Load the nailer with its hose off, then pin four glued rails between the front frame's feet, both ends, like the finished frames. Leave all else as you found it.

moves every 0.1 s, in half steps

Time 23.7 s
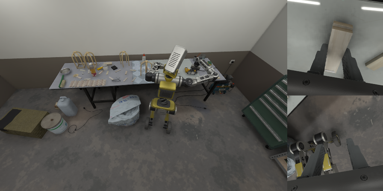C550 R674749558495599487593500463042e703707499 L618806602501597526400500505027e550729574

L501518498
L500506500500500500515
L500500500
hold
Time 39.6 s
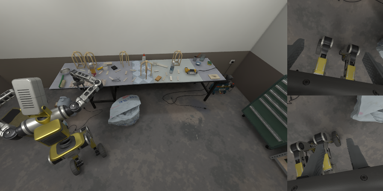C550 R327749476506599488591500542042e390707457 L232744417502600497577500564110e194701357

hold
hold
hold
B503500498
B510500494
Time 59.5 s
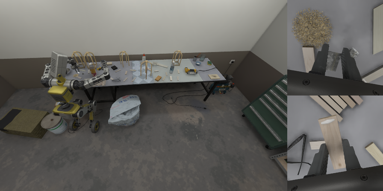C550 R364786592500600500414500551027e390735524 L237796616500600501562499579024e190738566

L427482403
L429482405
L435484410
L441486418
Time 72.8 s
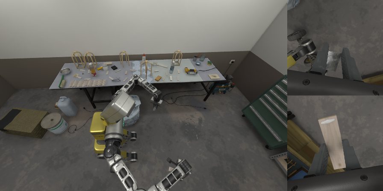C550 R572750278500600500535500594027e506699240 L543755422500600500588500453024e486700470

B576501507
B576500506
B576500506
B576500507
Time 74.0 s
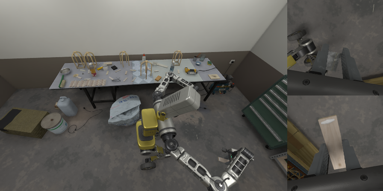C550 R671751296500600500529500596027e607699255 L634756439500600500591500458024e575700484

B563500505
B561500505
B558500505
B556500505
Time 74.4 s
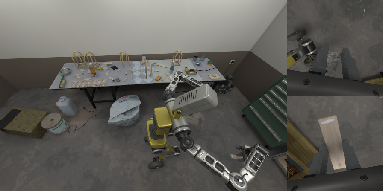C550 R698751302500600500528500596027e635699260 L659756444500600500591500460024e599700488

B553501504
B550501504
B546500504
B543500504
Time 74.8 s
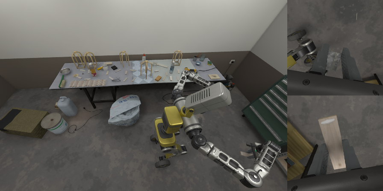C550 R720751307500600500527500596027e658699265 L678756448500600500592500461024e619700492

B539500504
B536500503
B532500502
B528500502
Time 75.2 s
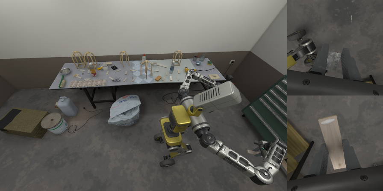C550 R735751311500600500526500597027e675699268 L693756452500600500592500461024e634700495

B524500502
B520500502
B516500502
B511500501
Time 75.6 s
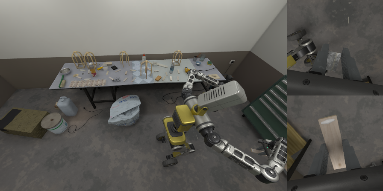C550 R743751313500600500525500597027e684699270 L700756454500600500593500462024e642700497

B507500500
B504500500
B503500503
B506500507
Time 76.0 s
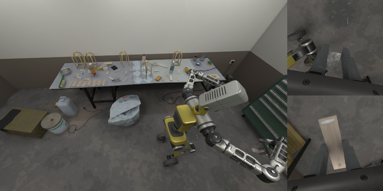C550 R745750314500600500525500597027e687699271 L701755454500600500593500463024e644700497

B512500512
B518500518
B524501524
R501500503 L499500502 B529501529
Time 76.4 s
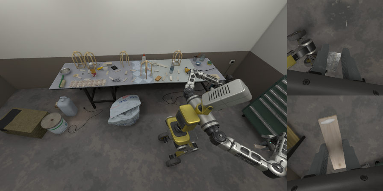C550 R757750324500600500519500598027e699699276 L704755462500600500595500468024e644700501

B533501534
B538501539
B543502544
B548502549
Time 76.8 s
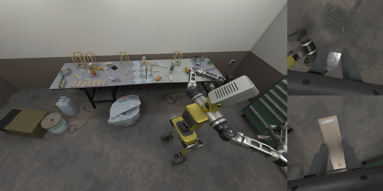C550 R778750347500600500507500600027e725699291 L710755477500600500598500480024e645700508

B551502553
B555503557
R499500502 B559504560
L499502502 B562504564
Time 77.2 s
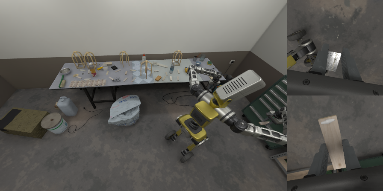C550 R804750383500600500489500599027e760699318 L714755499500600500600500497024e644700518

R501500503 B565504567
B568504570
B570504572
B571505574
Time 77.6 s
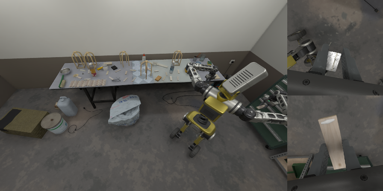C550 R826751433500600500469500595027e796699359 L713756527500600500598500518024e641700530

B573505575
B574505576
B575505576
B575506577
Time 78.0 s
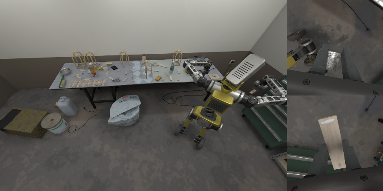C550 R838751490500600500448500585027e825699411 L706755556500600500592500540024e636700543

B574506577
B573505576
L498500499 B573505575
B572505574
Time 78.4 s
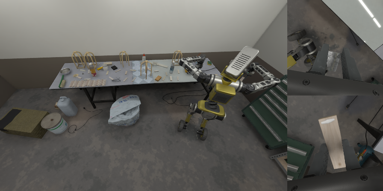C550 R836751548500600500430500571027e841699469 L692755582500600500580500560024e627700554

B570505572
B567504569
B564504566
B561503563
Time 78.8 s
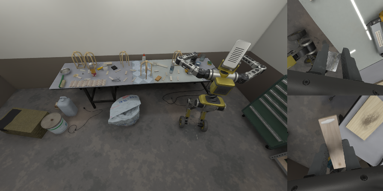C550 R823751599500600500417500555027e844699524 L675756603500600500566500575024e617700562

L500500500 B559503560
B555503557
B551503553
B547502548
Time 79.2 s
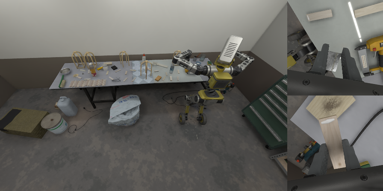C550 R804750638500600500409500541027e838699569 L658756617500600500552500585024e607700567

R501500498 B542501543
B537501539
B533501534
R501498498 B528501529
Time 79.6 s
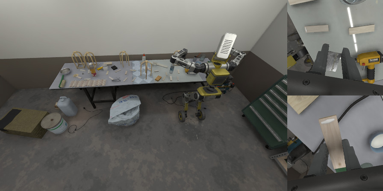C550 R789751661500600500405500530027e830699598 L646756625500600500542500591024e601700569

L502500501 B523501523
B517500517
R503498499 L502498501 B511500512
R503500499 B506500507
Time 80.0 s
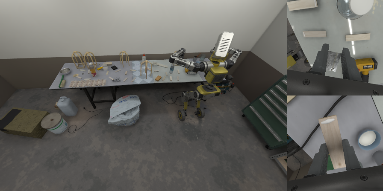C550 R782751671500600500403500525027e824699612 L641756628500600500538500592024e597700570

hold
hold
L500500500
hold
hold
